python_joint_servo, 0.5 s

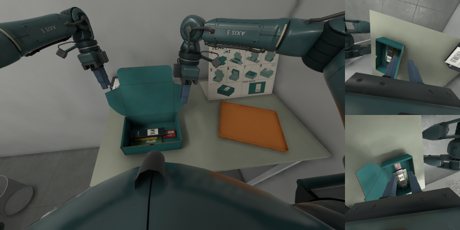R joints 100 28 -99 87 -66 88 -31, 453 -91 227, -24 12 -96, -97 2 25, 31. L joints 98 22 -105 46 -62 99 -64, 566 205 230, -29 -14 -95, 96 3 -29, 30. Torso joints 445. Base. Head -7 50. Camera 105 -10 549, 64 -8 -76, -12 -99 0
right.servo_j([1.738, 0.497, -1.725, 1.525, -1.147, 1.533, -0.539])
right.gripper.move(0.031)
left.servo_j([1.719, 0.391, -1.838, 0.805, -1.083, 1.734, -1.120])
left.gripper.move(0.030)
torso.move(0.445)
base.move(0.000, 0.000, 0.000)
head.move(-0.120, 0.869)

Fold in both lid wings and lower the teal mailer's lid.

right.servo_j([1.699, 0.277, -1.747, 0.886, -1.119, 1.693, -0.928])
left.servo_j([1.721, 0.392, -1.838, 0.807, -1.083, 1.735, -1.118])
